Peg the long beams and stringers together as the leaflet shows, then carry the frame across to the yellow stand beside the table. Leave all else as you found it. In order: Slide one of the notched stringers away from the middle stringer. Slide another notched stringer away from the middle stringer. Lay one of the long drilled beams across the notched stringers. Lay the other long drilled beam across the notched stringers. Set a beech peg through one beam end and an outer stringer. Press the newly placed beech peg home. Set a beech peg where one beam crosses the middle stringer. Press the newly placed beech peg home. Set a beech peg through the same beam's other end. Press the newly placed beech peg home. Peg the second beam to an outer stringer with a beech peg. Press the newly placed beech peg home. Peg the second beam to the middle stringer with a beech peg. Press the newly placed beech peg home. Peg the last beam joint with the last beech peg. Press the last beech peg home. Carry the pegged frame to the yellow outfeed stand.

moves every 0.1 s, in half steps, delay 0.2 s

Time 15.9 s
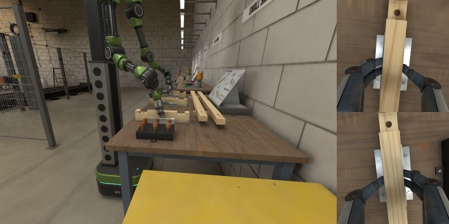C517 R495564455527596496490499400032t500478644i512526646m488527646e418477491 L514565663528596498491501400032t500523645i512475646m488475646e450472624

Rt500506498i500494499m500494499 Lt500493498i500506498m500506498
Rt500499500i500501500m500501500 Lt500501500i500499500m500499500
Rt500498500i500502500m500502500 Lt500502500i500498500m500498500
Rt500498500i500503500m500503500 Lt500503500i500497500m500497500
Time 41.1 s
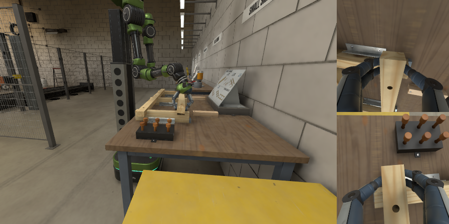C517 R523553440486590458401488508039t500473644i512529646m488529646e451506523 L544553674487598483599512491039t500526645i512471646m488471646e458507645

hold
R499496501500500500500
hold
L499498501
hold
R499502501500500503500 L499504501
R500512503 L500514503501500504500
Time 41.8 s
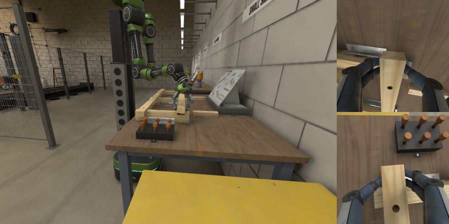C517 R523553440486590458401488509039t500473644i512529646m488529646e451506523 L544553674487598483599512491039t500526645i512471646m488471646e458507645

R501518501500500506500 L501520501500500506500
R501516501 L501520501
R501510501 L500514500
R501504501 L500506500
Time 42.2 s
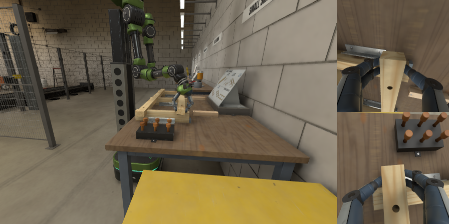C517 R524556440483589458401485509039t500473644i512529646m488529646e452506522 L545556674484597483599514491039t500526645i512471646m488471646e459507645

R503500500t500525491m500477492 L503500500
R503500500 L503498500
R503502500500500497500 L503502500501500496500
R499506501500500489500 L499506501500500489500
